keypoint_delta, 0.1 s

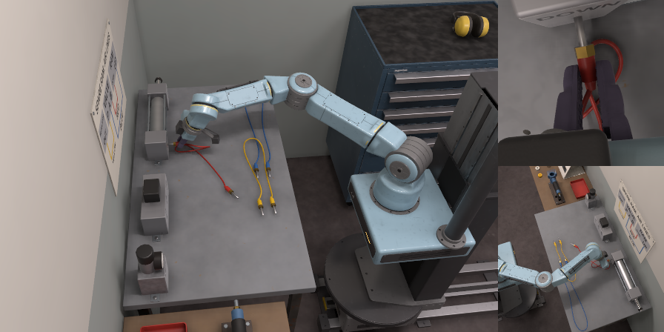R -207 1090 1112, -47 88 7, -11 -14 98, 12. Camera 1143, 1 73 68, 100 -2 0

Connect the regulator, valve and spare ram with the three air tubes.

R495500500498498512501502488
